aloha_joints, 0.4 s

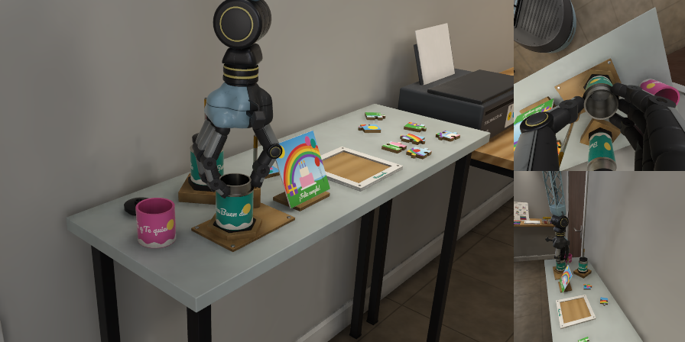R joints 16 64 4 105 -10 10 -31, 650 -130 957, 3 2 -100, 90 44 4, 55, tips 0 -38 176, 30 30 178, 0 41 178, -30 30 177. Torso joints 858. Camera 481 843 1398, 12 -91 -40, -99 -14 2
[0.283, 1.120, 0.063, 1.833, -0.168, 0.169, -0.544, 0.36, 0.000, -0.038, 0.176, 0.030, 0.030, 0.178, 0.000, 0.041, 0.178, -0.030, 0.030, 0.177, 0.858]

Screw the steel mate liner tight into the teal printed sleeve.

[0.157, 1.124, -0.066, 1.833, 0.316, 0.164, 0.043, 0.26, 0.000, -0.031, 0.174, 0.030, 0.030, 0.178, 0.000, 0.033, 0.177, -0.030, 0.030, 0.177, 0.858]
